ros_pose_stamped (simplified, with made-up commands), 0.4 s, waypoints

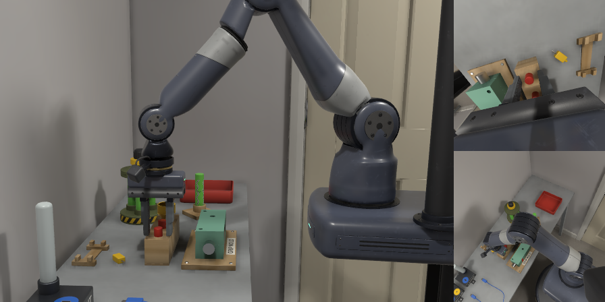R 490 145 71, 0 -1 -100, 100 9 0, 36. Base. Camera 234 1063 402, 12 -98 -17, -99 -12 1
pose: {position: {x: 0.4904, y: 0.1451, z: 0.0707}, orientation: {x: 0.674, y: 0.739, z: -0.003, w: 0.001}}
gripper: {position: 0.0359}
base: {forward: 0.0000, left: 0.0000, turn_left: 0.000}

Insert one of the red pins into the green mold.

pose: {position: {x: 0.4903, y: 0.1449, z: 0.0703}, orientation: {x: 0.670, y: 0.742, z: -0.003, w: 0.001}}
gripper: {position: 0.0000}
base: {forward: 0.0000, left: 0.0002, turn_left: 0.000}
